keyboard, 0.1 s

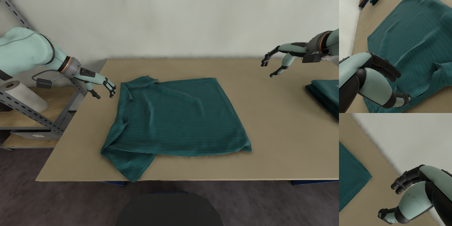R 365 239 376, -3 99 17, -17 -17 97, 41, tips 13 13 104, 17 66 105, 4 66 105. L -256 318 317, -7 100 -1, -95 -7 -30, 33, tips 13 -17 105, 18 -62 105, 4 -64 105. Base. Head 0 40. Camera 461, 0 81 59, 100 0 0

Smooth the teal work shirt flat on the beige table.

R> x1 L> d8 f4 s5 k1 e1 j2 z3
